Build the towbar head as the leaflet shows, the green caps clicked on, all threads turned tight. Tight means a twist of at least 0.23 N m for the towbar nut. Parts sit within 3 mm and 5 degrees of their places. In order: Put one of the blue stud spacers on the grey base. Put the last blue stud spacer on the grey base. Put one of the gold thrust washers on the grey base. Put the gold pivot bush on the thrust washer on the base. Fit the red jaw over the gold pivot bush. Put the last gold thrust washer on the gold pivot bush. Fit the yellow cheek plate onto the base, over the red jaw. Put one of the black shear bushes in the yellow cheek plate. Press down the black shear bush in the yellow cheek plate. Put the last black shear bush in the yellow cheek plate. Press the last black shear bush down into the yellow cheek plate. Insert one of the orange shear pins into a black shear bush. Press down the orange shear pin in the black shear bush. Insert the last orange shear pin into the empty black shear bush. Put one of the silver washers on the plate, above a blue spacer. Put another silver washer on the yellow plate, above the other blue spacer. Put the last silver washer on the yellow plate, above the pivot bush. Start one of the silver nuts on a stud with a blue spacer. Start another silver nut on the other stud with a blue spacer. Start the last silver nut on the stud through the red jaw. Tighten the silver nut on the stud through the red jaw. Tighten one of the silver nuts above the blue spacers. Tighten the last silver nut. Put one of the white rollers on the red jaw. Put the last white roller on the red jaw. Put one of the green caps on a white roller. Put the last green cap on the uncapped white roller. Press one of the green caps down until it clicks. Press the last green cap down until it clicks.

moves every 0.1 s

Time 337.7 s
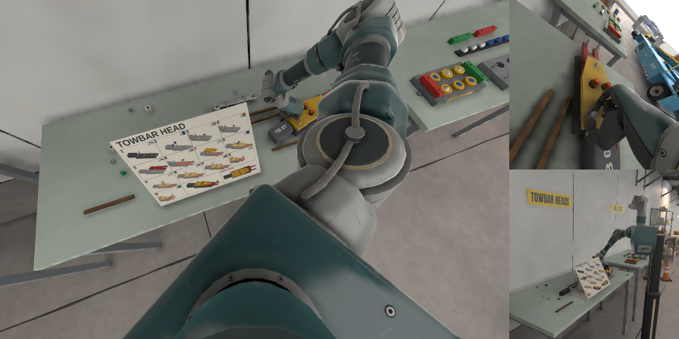C570 R544673383501600502598498519008t518530607i518563608m506544567r490541560l479540554e562562347 E451569

Rt500501500i500499500
Rt500499500i500501500
Rt500498500i500502500
Rt500497500i500503500
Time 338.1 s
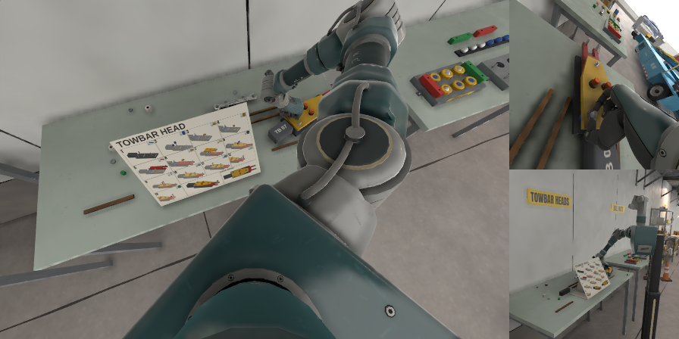C570 R544673383501600502598498519010t518529607i518564608m506544567r490541560l479540554e562562347 E451569

Rt499494500i499507500m500500502r500500502l500500502
Rm500499504r500498503l500499502
Rm500499505r500499505l500498503
Rm500500504r500499503l501499503
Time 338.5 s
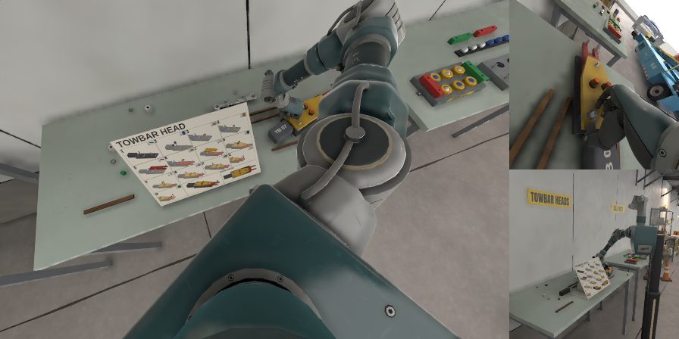C570 R544673383501600502598498519018t517524607i517570608m506543572r490540564l479539557e562562347 E451569

Rm500500503r500500502l500500502
Rr500500502
Rl500500501
R501492496
R503479492
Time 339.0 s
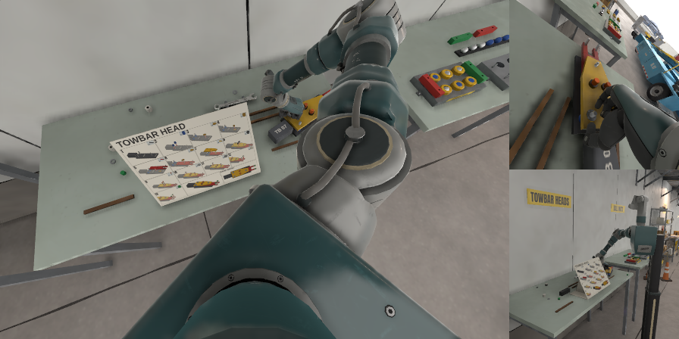C570 R544672382501600502598498519018t517523607i517570608m506543574r490540566l478539559e563561347 E451569

R510475481
R519482466
R526491454
R528496451
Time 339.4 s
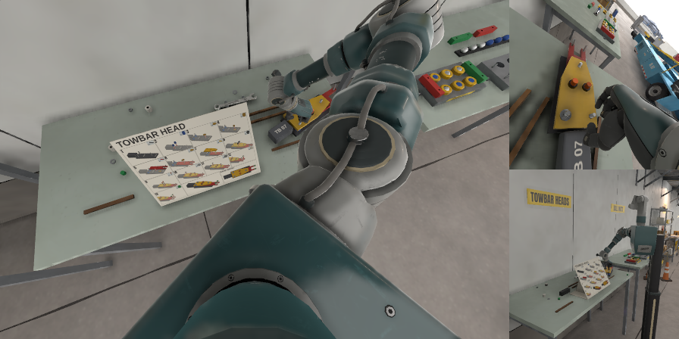C570 R551664370501600502598498519018t517523607i517570608m506543574r490540566l479539559e576557340 E451569

R526498450
R523498450
R516498448
R506498446
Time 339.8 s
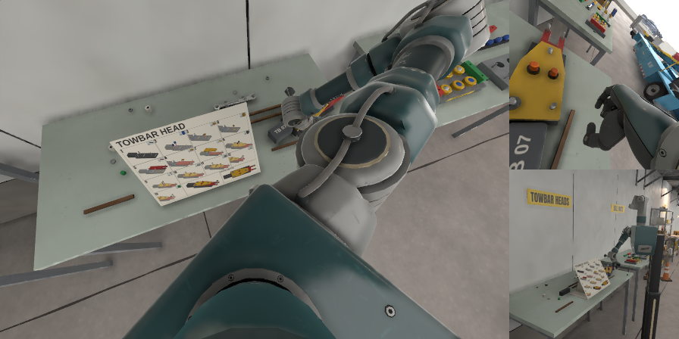C570 R560664350501600502598498519018t517523607i517570608m506543574r490540566l479539559e586554333 E451569

R494498446
R484498448500500500500
R476498451
R470498454
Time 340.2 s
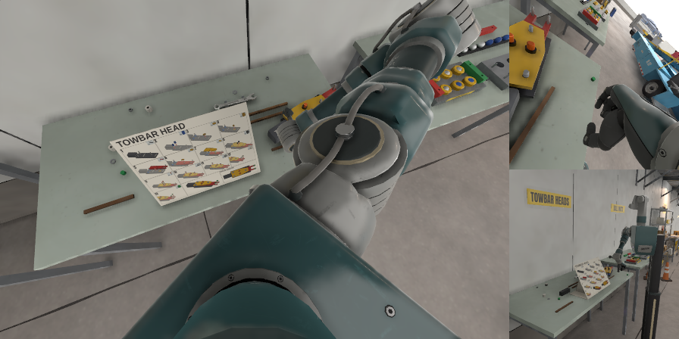C570 R555663328501600503598498519018t517523607i517570608m506543574r490540566l479539559e581557337 E451569

R466499456e465526520
R463499458
R461499460
R459499463
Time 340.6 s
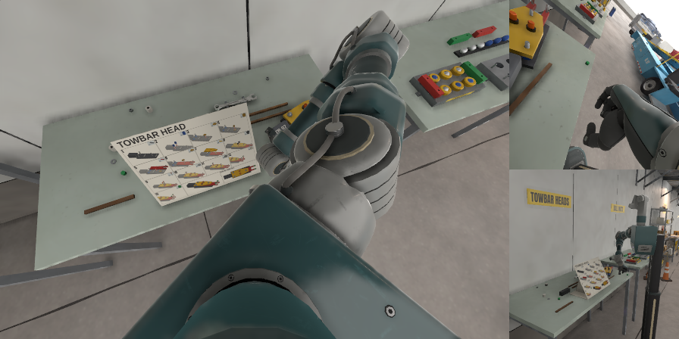C570 R541663310502600502598498519018t517523607i517570608m506543574r490540566l479539559e564571345 E451569

R463499467
R470499474
R481500483500500501500e475513502
R492500492
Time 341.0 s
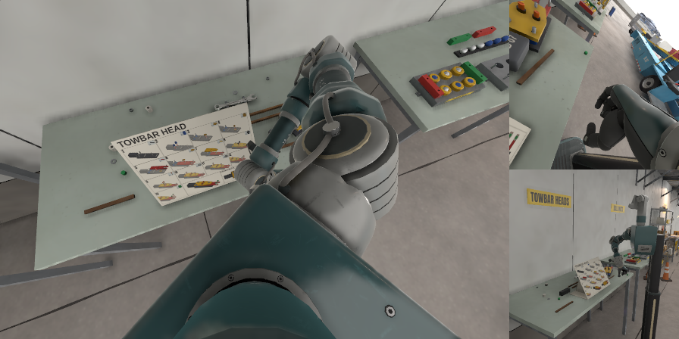C570 R528663300502600502598498519018t517523607i517570608m506543574r490540566l479539559e548582347 E451569

hold
hold
hold
hold
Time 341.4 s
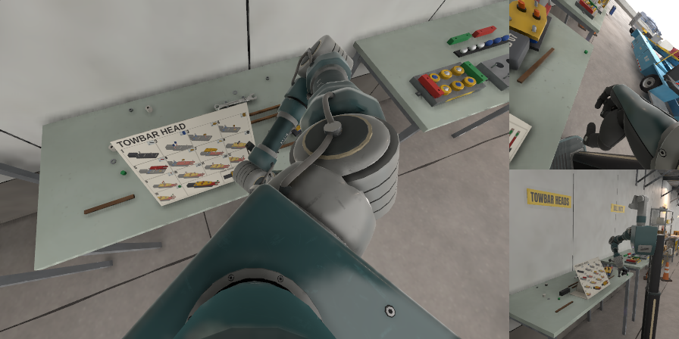C570 R528662299501600502598499519018t517523607i517570608m506543574r490540566l479539559e547582347 E451569

hold
R499501499
hold
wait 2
B501502500
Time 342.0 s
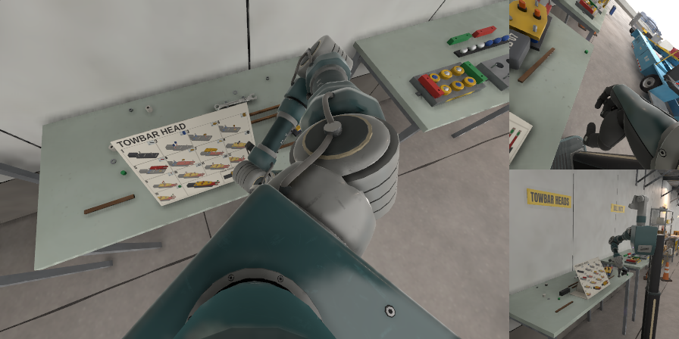C570 R527663299501600502598499519018t517523607i517570608m506543574r490540566l479539559e546582347 E451569

B505508500
B510517500
B516527499
B520536499
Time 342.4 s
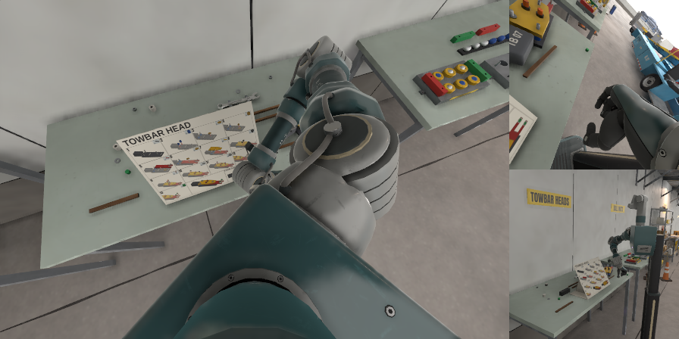C570 R526663299501600502598499519018t517523607i517570608m506543574r490540566l479539559e544582346 E451569

B525544499
B528550500
B531554499
B533557499
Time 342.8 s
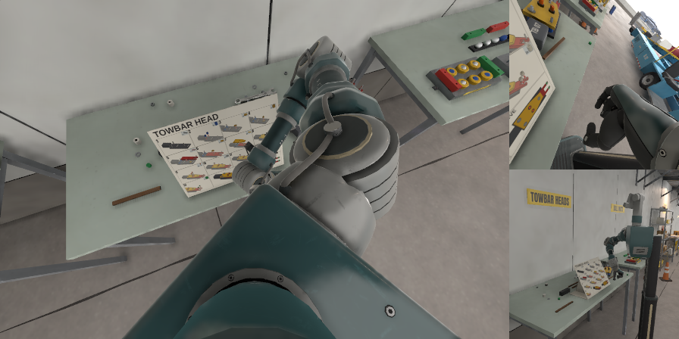C570 R527663299501600502598499519018t517523607i517570608m506543574r490540566l479539559e546582347 E451569

B534559498
B534561499
B534560499
B533558499
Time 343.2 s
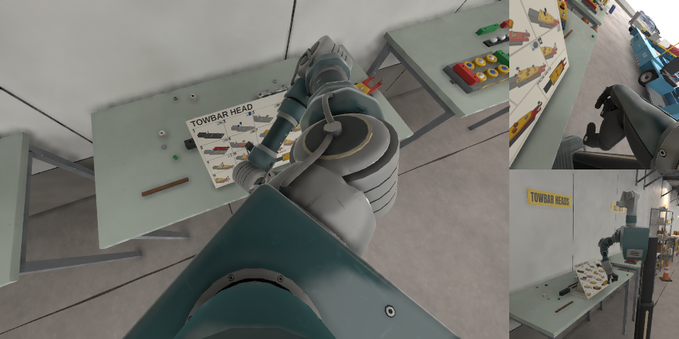C570 R527663299501600502598499519018t517523607i517570608m506543574r490540566l479539559e546582347 E451569

B531554499
B528549499
B525543499
B521536499
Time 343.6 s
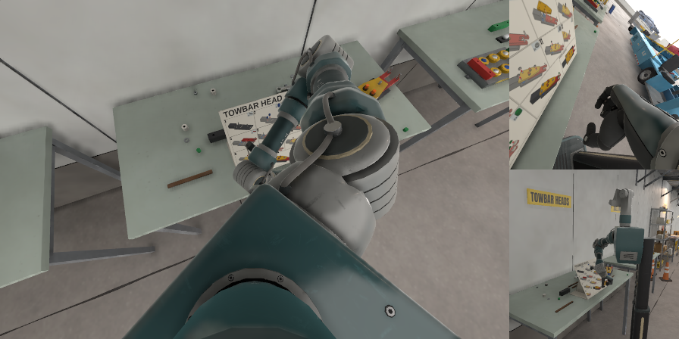C569 R528663300501600502598498519018t517523607i517570608m506543574r490540566l479539559e548581347 E451569

B516528499
B510519500
B505509500
hold
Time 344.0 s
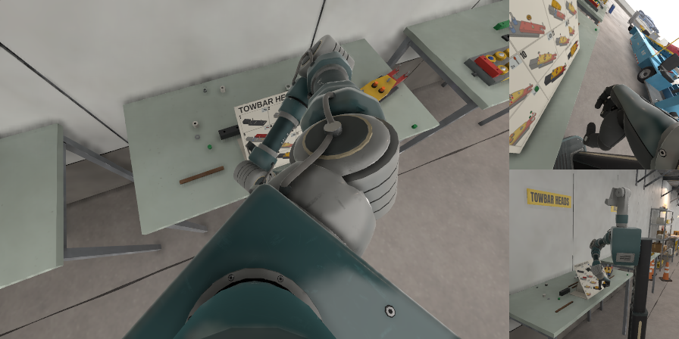C569 R529663300501600502598498519018t517523607i517570608m506543574r490540566l479539559e548581348 E451569

hold
hold
R498499498
hold
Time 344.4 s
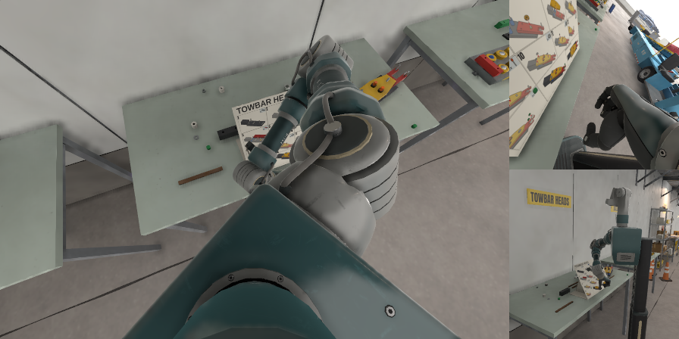C570 R527663299501600502598499519018t517523607i517570608m506543574r490540566l479539559e546582347 E451569

hold
hold
hold
R484500499
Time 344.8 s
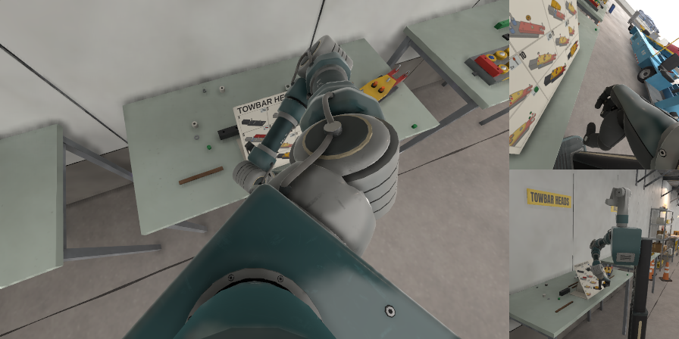C570 R528663299501600502598499519018t517523607i517570608m506543574r490540566l479539559e546582347 E451569

R467501498
R453501498
R448502499
R445502500
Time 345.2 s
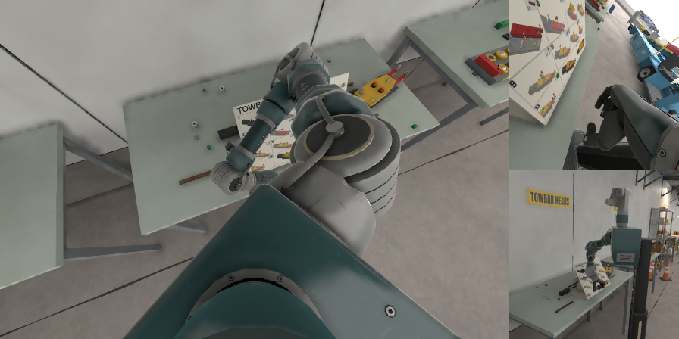C570 R510663299501600502598498519018t517523607i517570608m506543574r490540566l479539559e532586347 E451569

R446502499e456504496
R446502501e452495497
R446502504e454492495
R447502509
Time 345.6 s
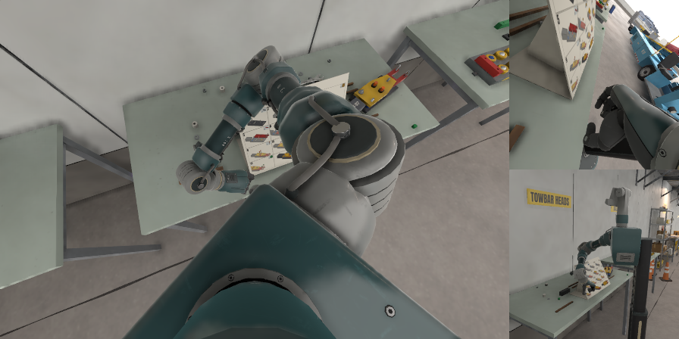C570 R487664300501600502598498519018t517523607i517570608m506543574r490540566l479539559e512586345 E451569

R449502513500499500500
R451502520500496500500e466486495
R453501526500492501500e467482495
R457501532500491501500e477485496
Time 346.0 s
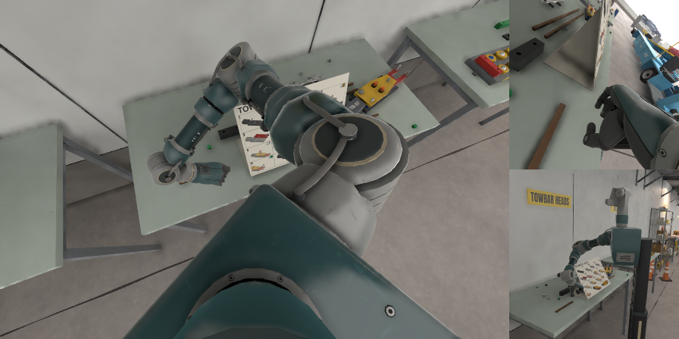C570 R466665309501600502597498524018t517523607i517570608m506543574r490540566l479539559e498581342 E451569

R463502537499491501500e485489497
R469502542499491501500e489491498
R473501545500491501500
R477502547500491500500
